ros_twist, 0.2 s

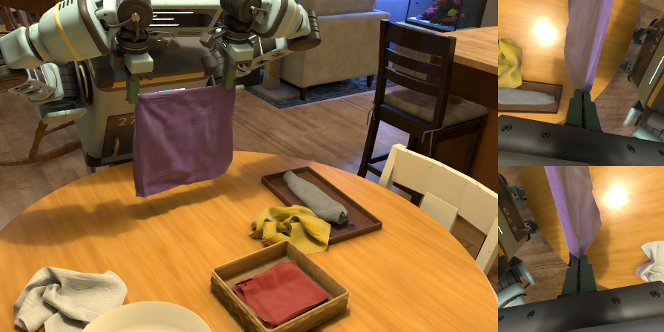R 421 -147 327, -24 0 -97, 97 1 -24, 2. L 417 97 328, -25 0 -97, -97 1 25, 2. Base. Camera 1450 -469 717, -75 47 -47, 51 86 5

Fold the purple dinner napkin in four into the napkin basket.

right_twist: {linear: {x: -0.001, y: 0.003, z: 0.028}, angular: {x: 0.00, y: 0.00, z: 0.00}}
right_gripper: {position: 0.003}
left_twist: {linear: {x: 0.002, y: 0.010, z: 0.028}, angular: {x: 0.00, y: 0.00, z: 0.00}}
left_gripper: {position: 0.003}
cmd_vel: {linear: {x: 0.000, y: 0.000}, angular: {z: 0.00}}
